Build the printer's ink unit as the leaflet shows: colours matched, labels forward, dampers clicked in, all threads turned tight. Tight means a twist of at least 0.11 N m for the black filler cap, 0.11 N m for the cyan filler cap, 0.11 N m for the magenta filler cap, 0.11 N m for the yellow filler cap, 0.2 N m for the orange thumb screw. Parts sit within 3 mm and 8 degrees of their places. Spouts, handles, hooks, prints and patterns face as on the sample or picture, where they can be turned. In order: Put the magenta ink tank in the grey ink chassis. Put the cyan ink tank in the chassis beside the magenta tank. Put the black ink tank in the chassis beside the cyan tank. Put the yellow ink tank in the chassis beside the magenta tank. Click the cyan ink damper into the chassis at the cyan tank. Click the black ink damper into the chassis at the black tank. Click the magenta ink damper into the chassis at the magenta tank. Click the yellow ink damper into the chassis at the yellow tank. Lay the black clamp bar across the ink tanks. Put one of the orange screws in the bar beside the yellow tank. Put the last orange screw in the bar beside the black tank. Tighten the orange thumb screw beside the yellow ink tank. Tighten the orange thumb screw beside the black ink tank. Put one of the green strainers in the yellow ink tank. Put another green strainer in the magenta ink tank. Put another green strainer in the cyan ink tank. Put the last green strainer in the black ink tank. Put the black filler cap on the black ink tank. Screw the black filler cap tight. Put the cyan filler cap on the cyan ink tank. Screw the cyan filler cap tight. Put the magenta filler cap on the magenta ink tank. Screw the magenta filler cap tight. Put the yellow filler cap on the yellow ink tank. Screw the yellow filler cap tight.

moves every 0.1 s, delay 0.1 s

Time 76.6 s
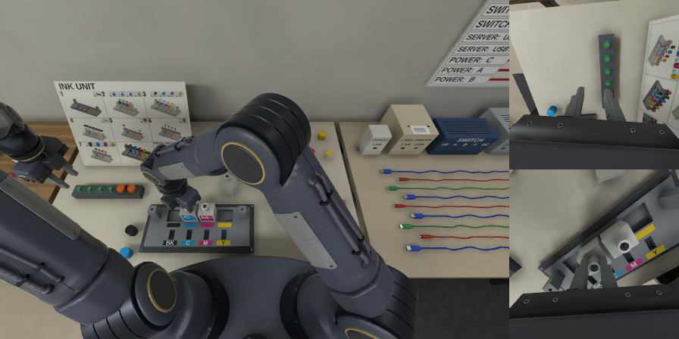C558 R450671324500600500585500448018e504562299 L370651336500600500516500599032e413549287 E500557

hold
hold
hold
hold
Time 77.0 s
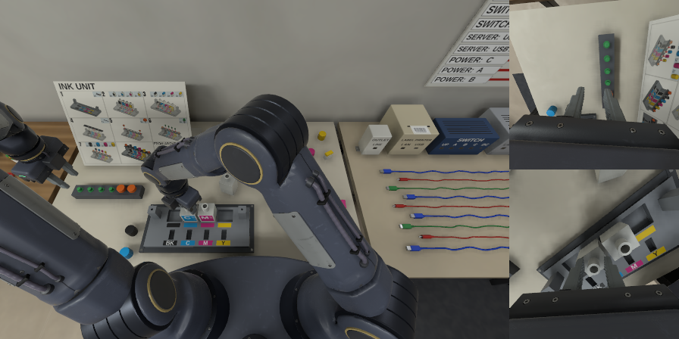C558 R451672324501600500585499448032e504562299 L370651336500600500516500599032e413549287 E500557

R500491499
R503482501500499500500
R516478513500493501500
R531482527500486500504
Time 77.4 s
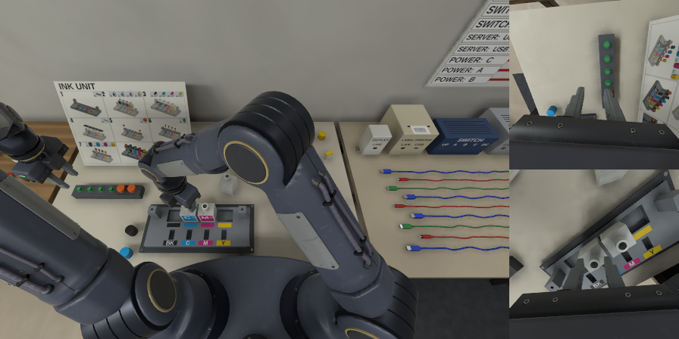C558 R453666326500600500587500451032e508559299 L370651336500600500516500599032e413549287 E500557

R540489537500483500500
R543495539500482500500e536497525
R543500539500483500500
R541502537500483500500
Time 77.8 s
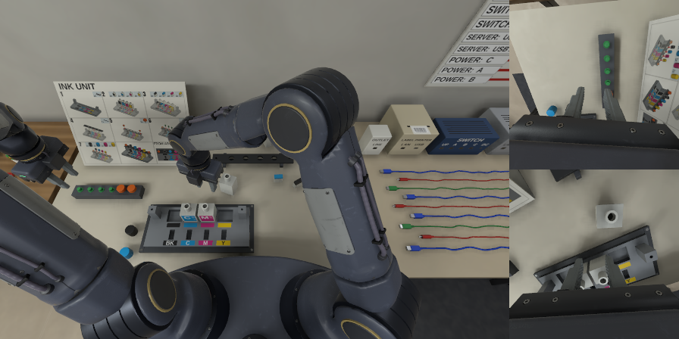C558 R469663342500600500597500474036e522557308 L370651336500600500516500599032e413549287 E500557

R532506528500487500500
R521507518501487500500
R510505508501472500500
R504502502500454500500
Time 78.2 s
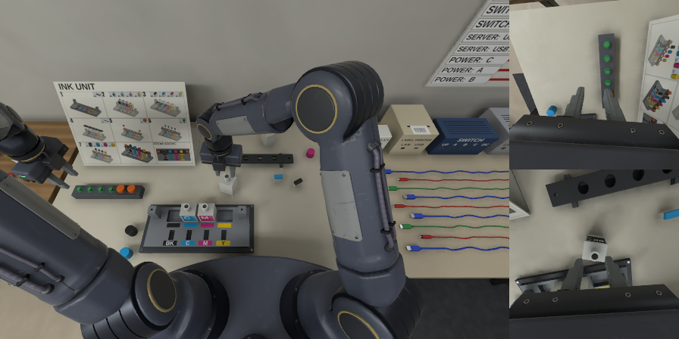C558 R478665351500600500600500501036e529559314 L369651336500600500516500599032e413549286 E500557

R501501499500444500500
R501501499500441500500
R501501499500442500500
R501501499500441500500
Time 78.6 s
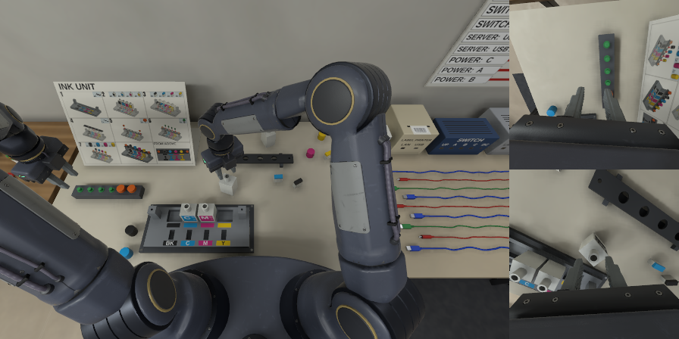C558 R479665351500600500568500573036e535563319 L369651336500600500516500599032e413549286 E500557

R501501499500441500500
R501501499500441500500
R501500499500441500500e514513512
R500500499500446500500
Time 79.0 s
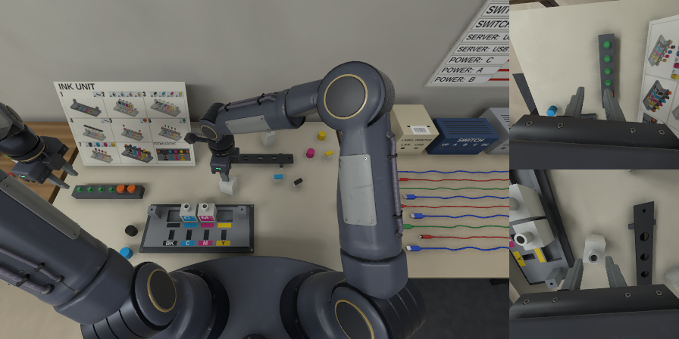C558 R478665351500600500492500600036e541567324 L369651336500600500516500599032e413549286 E500557

R501501499500464500500
hold
R501500499501498500500
hold
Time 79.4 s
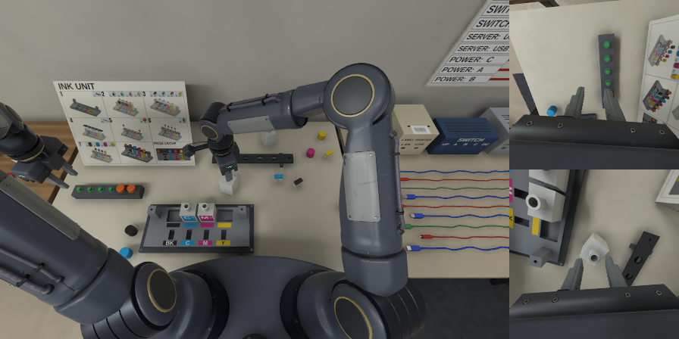C558 R478665351500600500460500592036e542569326 L369651336500600500516500599032e413549286 E500557

hold
R501509499
R500517499
R500521499499500500500
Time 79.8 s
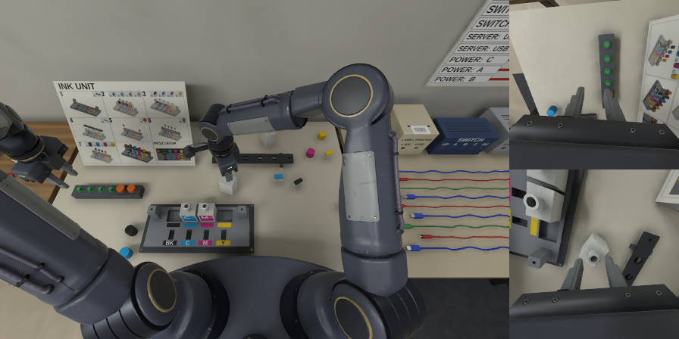C558 R478668351500600500460500592036e541570327 L369651336500600500516500599032e413549286 E500557

R500519499
R501512499
hold
hold
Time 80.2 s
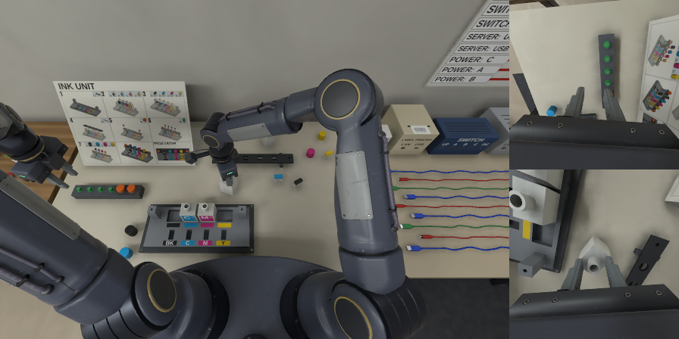C558 R478673351500600500460500592036e540573328 L369651336500600500516500599032e413549286 E500557

R501500499500500500464
hold
hold
hold
hold
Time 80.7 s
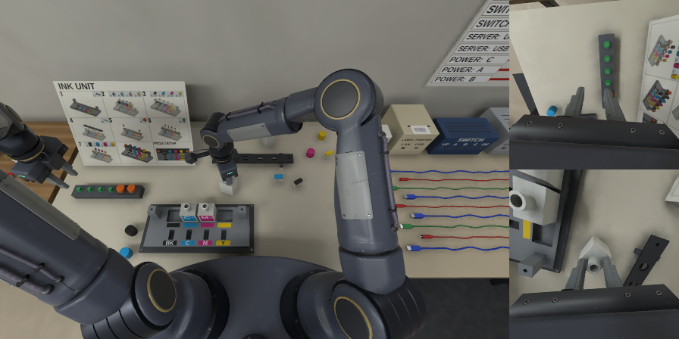C558 R478673351500600499460501592020e540573328 L369651336500600500516500599032e413549286 E500557

hold
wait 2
R501494499
R501488499501504501500
R501490499501523501500
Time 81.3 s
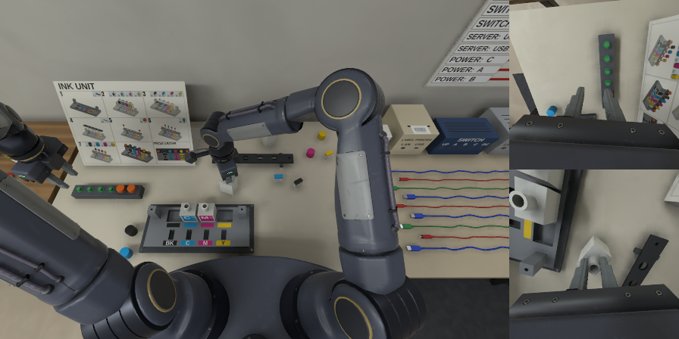C558 R478670351500600500462500593019e541571327 L369651336500600500516500599032e413549286 E500557

R501496499500544500500
R500500499500555500500
R501500499500559500500
R501500499500558500500e489491491
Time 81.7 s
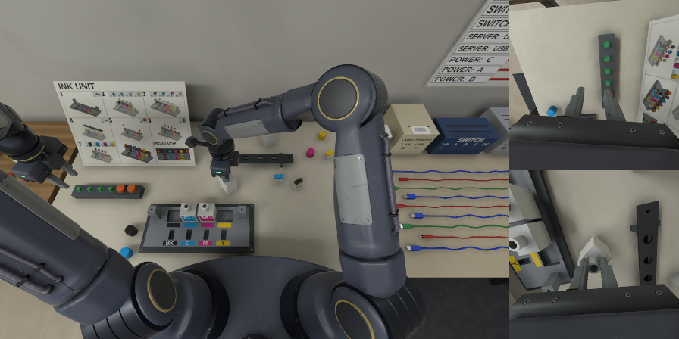C558 R478669351500600500532500595019e536566323 L369651336500600500516500599032e413549286 E500557

R501500499500559500500
R501501499500558500500
R501500499500558500500
R501500499500559500500
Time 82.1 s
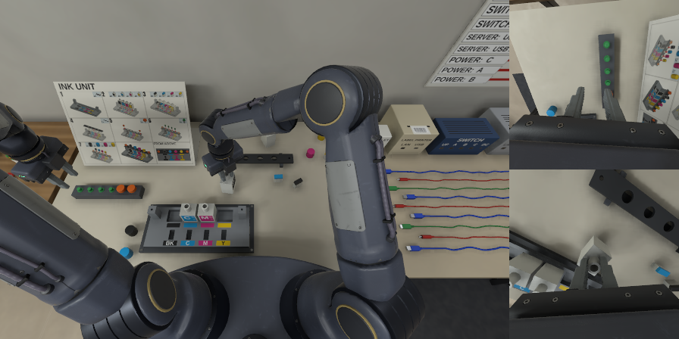C558 R478670351500600500591500540019e531563318 L369651336500600500516500599032e413549286 E500557

R501499499500555500500
R501491499501535500500
R499480498501516500500
R490467492500511500500
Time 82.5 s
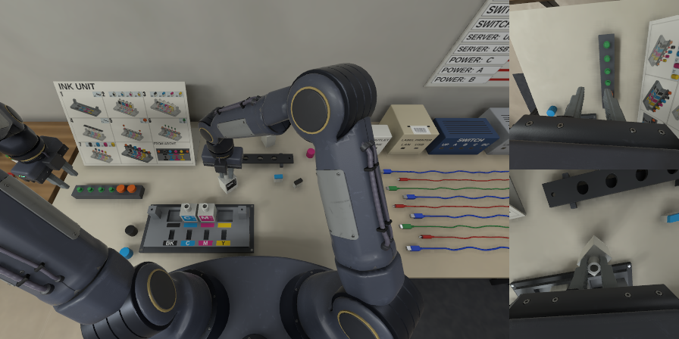C558 R478666351500600500599500487019e527559313 L369651336500600500516500599032e413549286 E500557

R480460485500514500500
R468460478500517500500
R461467473500518500500
R458476471500517500500
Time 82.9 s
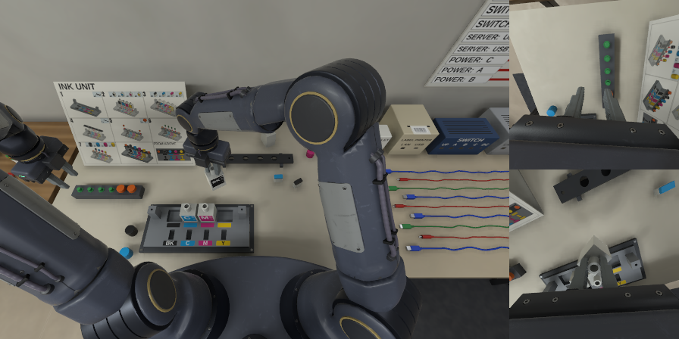C558 R466650343500600500594500465019e523554304 L369651336500600500516500599032e413549287 E500557

R455482469500517501500
R454489468500518501500
R454498469500518500500
R458514471500518500500
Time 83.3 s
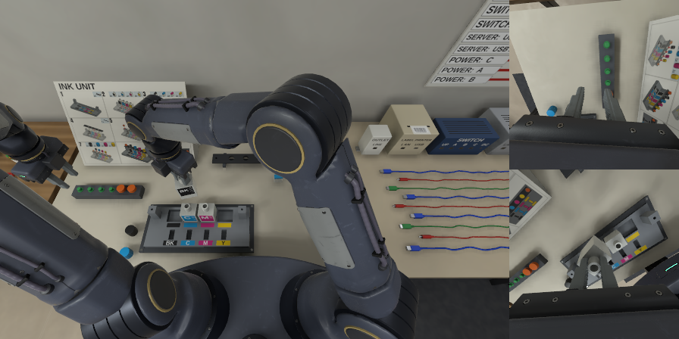C558 R447645330500600500582500442019e510555296 L370651336500600500516500599032e413549287 E500557

R465529475500517501500
R479541485500512501500e476520500
R492544494500507501500e483519506
R500537499e490515507
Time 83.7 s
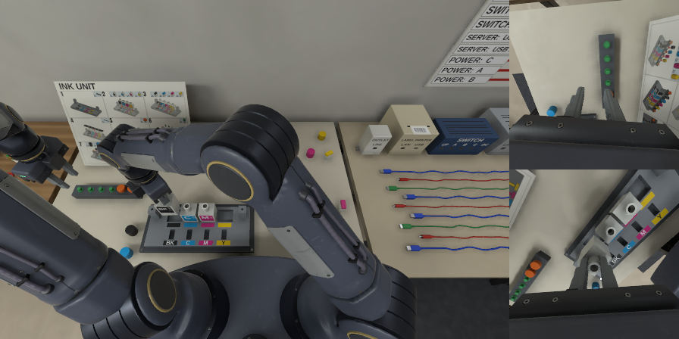C558 R437659324500600500570500429019e499563295 L370651336500600500516500599032e413549287 E500557

R502525500
R501512499
hold
hold
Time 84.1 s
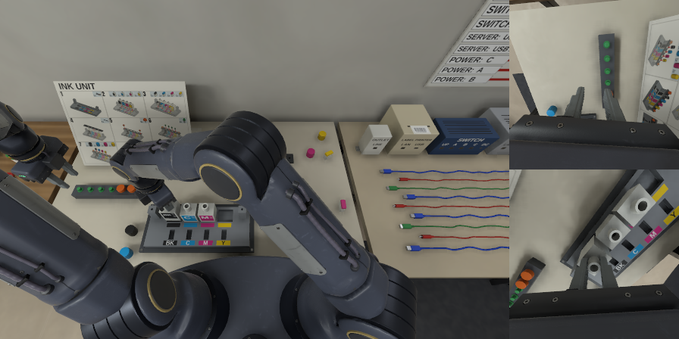C558 R437666324500600500570500428019e498566296 L370651336500600500516500599032e413549287 E500557

hold
R501501499
R501502499
R501504499
R501506499
R502507500
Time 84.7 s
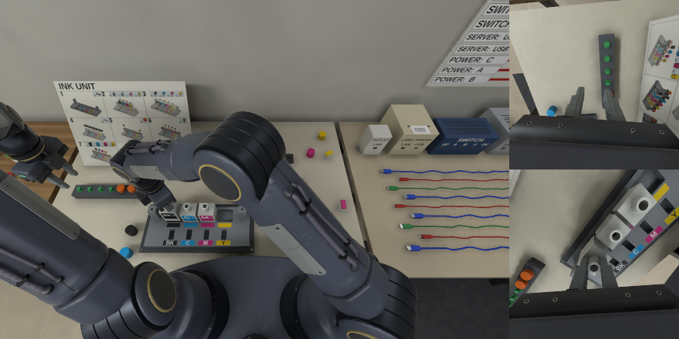C558 R437667324500600500570500428019e497567296 L370651336500600500516500599032e413549287 E500557

R502506500
R502506500501500500500
R501506499
R501506499
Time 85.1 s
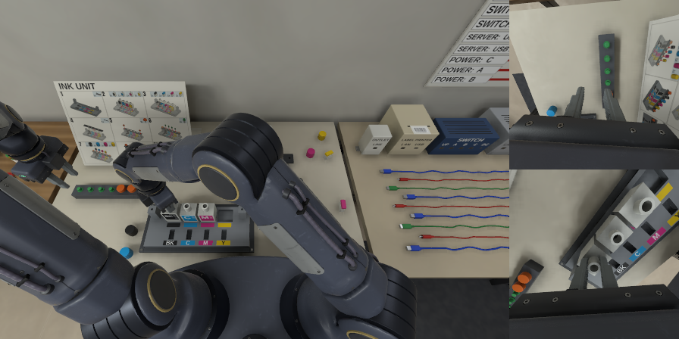C558 R437669324500600500570500428019e496567296 L370651336500600500516500599032e413549287 E500557

R502506500
R502506500500500500513
hold
hold
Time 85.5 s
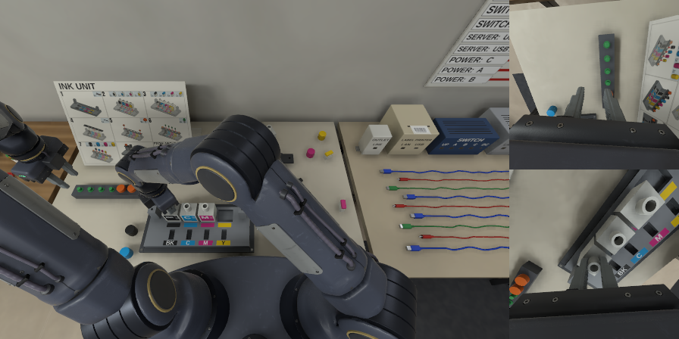C558 R437671324500600500570500428019e496568297 L370651336500600500516500599032e413549287 E500557

hold
R501501499
hold
hold
hold
